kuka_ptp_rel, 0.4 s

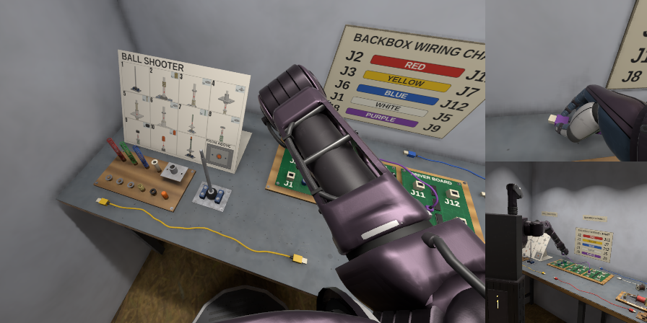R joints 91 -6 146 69 -16 -27 -75, 669 -271 875, 50 36 -78, 59 -81 0, 4, tips 12 26 104, 13 50 105, 6 37 55, -8 33 50, -18 34 45. Torso joints 709. Base. Camera 124 -16 1420, 58 -11 -81, -19 -98 0

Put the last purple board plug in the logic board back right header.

PTP_REL {A1 2.83, A2 -0.40, A3 0.05, A4 3.17, A5 -1.92, A6 -0.77, A7 0.93}
GRIP(0.0)
SET_middle({middle_x 0.1, middle_y 1.1, middle_z -1.5})
SET_ring({ring_x 0.1, ring_y 0.9, ring_z -0.6})
SET_little({little_x -0.3, little_y 1.0, little_z -0.6})
